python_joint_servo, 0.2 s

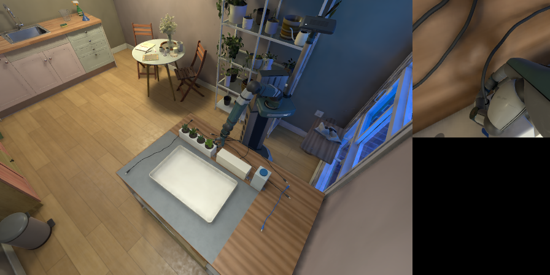R joints 62 53 104 -2 -131, 294 -527 851, -8 -83 -55, 44 47 -77, 0, tips 18 38 105, 20 47 106, 7 45 63. Torso joints 708. Base. Camera 1272 -688 2159, -63 6 -77, 7 100 2
arm.servo_j([1.089, 0.916, 1.817, -0.037, -2.285])
arm.gripper.move(0.000)
arm.move_thumb(0.018, 0.038, 0.105)
arm.move_index(0.020, 0.047, 0.106)
arm.move_middle(0.007, 0.045, 0.063)
torso.move(0.708)
base.move(0.000, 0.000, 0.000)

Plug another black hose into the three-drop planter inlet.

arm.servo_j([1.083, 0.925, 1.781, -0.016, -2.283])
arm.move_thumb(0.020, 0.054, 0.096)
arm.move_index(0.023, 0.033, 0.096)
